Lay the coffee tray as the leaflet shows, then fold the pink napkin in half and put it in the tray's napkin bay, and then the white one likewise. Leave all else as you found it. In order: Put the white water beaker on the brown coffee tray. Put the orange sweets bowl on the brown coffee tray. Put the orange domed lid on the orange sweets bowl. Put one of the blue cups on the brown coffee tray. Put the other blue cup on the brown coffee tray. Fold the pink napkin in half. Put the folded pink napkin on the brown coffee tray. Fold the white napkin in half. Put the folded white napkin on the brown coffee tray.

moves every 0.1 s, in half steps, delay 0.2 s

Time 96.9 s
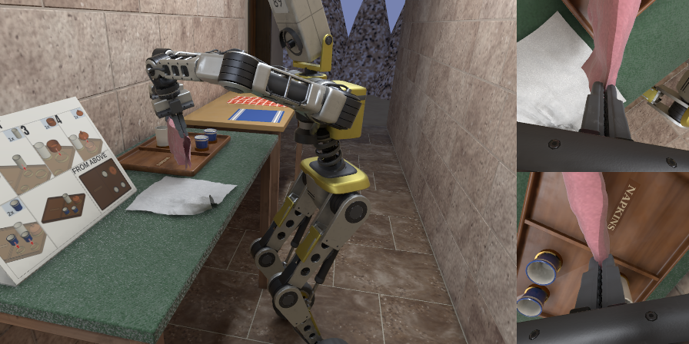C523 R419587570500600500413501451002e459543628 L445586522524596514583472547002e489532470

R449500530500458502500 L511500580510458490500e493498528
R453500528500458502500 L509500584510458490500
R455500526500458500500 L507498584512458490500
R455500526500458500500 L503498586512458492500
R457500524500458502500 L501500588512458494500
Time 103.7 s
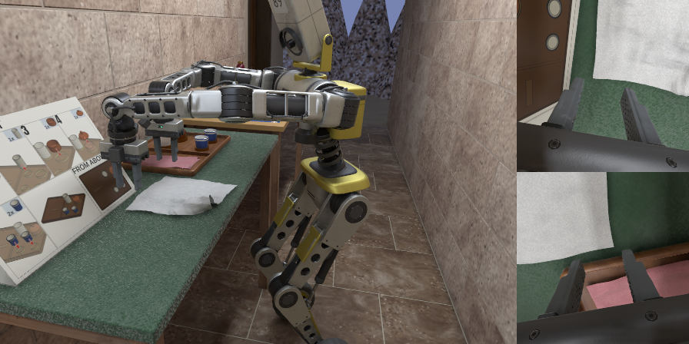C523 R429609523500600500403500523043e450549591 L416609469500600500597500477043e487549462

R500558494500502496500 L502558504500502498500
R500550496 L502552502
R498538498 L500538502
R500530500 L502528500
R500524500500500500492 L502524500500500498492
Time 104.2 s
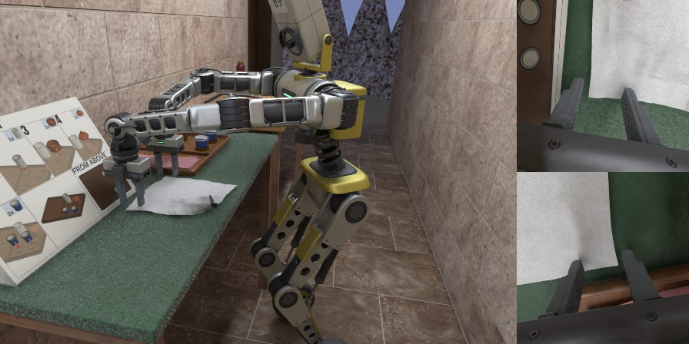C523 R428621522502600500403502525043e450555590 L416621469502600499597498476043e486556463

R502514500 L502514498
R502512500500500500491 L502510500500500500491
R502512500 L502510500
R500512500500498502490 L500510500500498500490
R502512500500498502490 L502510500500498500490
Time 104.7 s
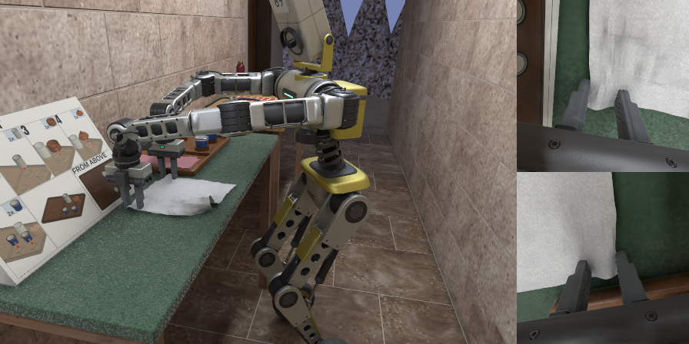C523 R429624522502600499403502524028e450557589 L417624469502600499597498476028e486558463

R498512500500498500493 L500510500500498500494
R500512500 L502510500
R498512502502500502495 L500510500500498500495e504494492
R500514502502500502500 L502510500e504494492
R500514502500498500500 L500512500502498500495e504498492
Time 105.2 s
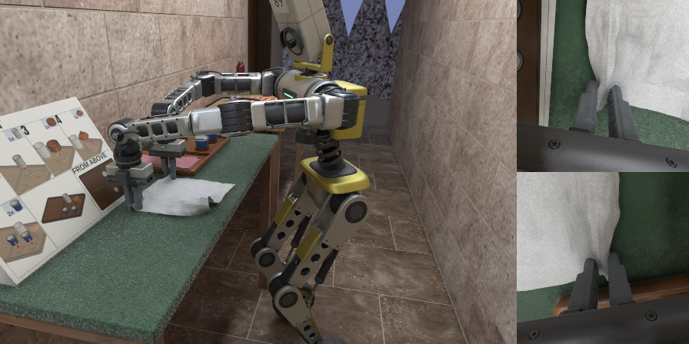C523 R431624521502600499403503523006e450557590 L418624469503600499597497477006e487558461

R500514502500498500500 L502512500
R502512500 L504510500500500500500
R502506502 L504504500500502500500
R502502502500502500500 L504500500500504498500
R502500500500504500495 L502498500
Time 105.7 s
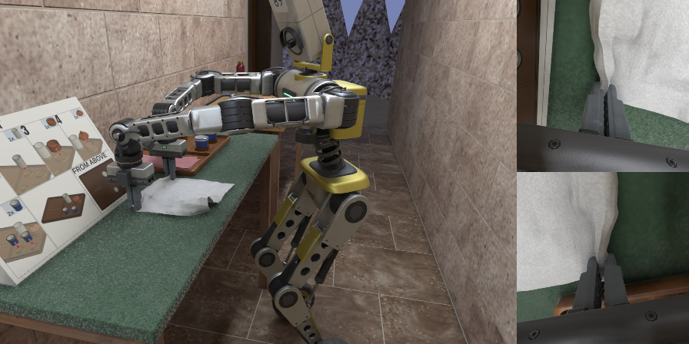C523 R431624521501600499403501522005e450557590 L419624469501600499598499478002e488556459

hold
hold
hold
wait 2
R508486500 L508486498
R516468497 L518468495
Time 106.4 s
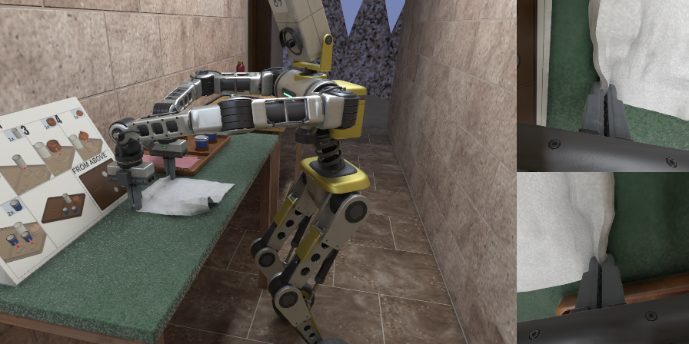C523 R431624521501600499403501524002e450557590 L419624469502600499597498477002e488556459

R528448493 L528448491
R538436491 L536436491
R544428488 L544428488e536446453
R550428486 L550428486500502500500e542448452
R558430486 L556430486e548452452
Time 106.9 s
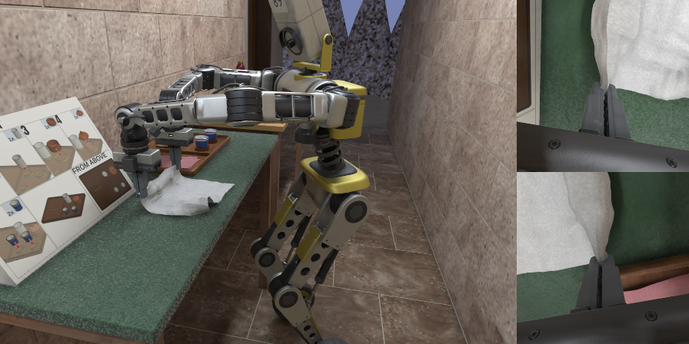C523 R439610519501600499403501524002e450549591 L427610467502600499597498477002e495545448

R564430486 L562432486e554458452
R569430483500502500500 L571432483e560458452
R577434481 L577432481502500500500e568462451
R581434481 L579432481
R581434481 L581434481500500500500
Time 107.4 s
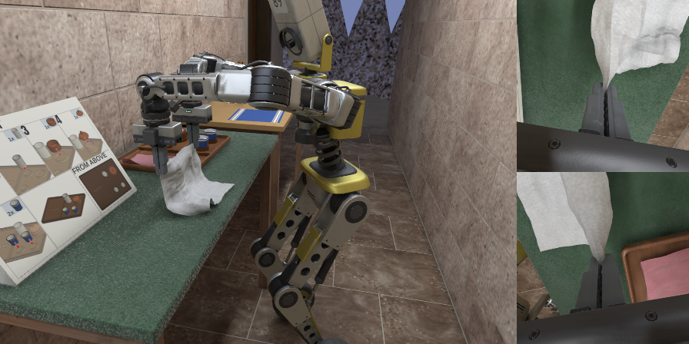C523 R457591515501600499403501525002e452539587 L444591462501600499597499476002e510533435

R581434481502500500500e523450467 L581436481500500500500
R581436481 L581436481
R579436481 L581436479
R573442483 L575442481500500500500e567488478
R558466488500500500500 L556464486
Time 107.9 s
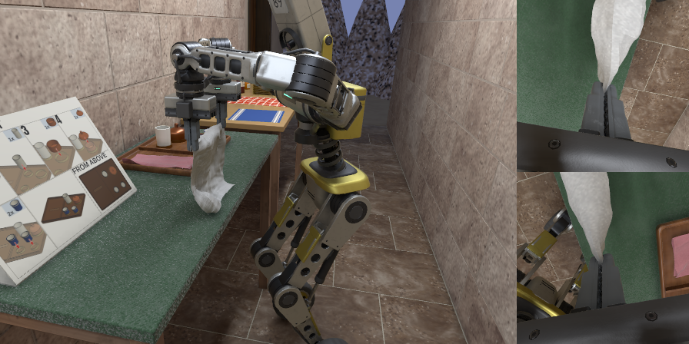C523 R476575510500600500403501525002e457529580 L464575458500600499597500476002e526529426

R536492491 L536492493
R506520498 L506520498502500500500
R484538503 L484538503502500502500
R464550507 L464550507502500510500
R450556512 L450554512503500518500
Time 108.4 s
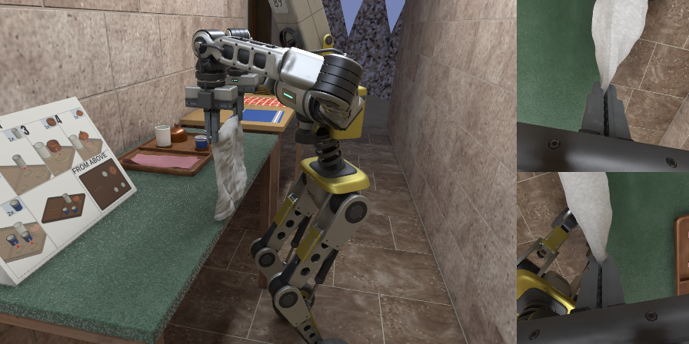C523 R486571508500600500403500525002e461523575 L474571455499600500597501476002e537529422

R442562514 L440558514505500522500
R438566514 L437560516505500522500e480516501
R434566514 L434562514505500524500
R434566514 L436564514505500524500
R436566514 L436564514507500524500
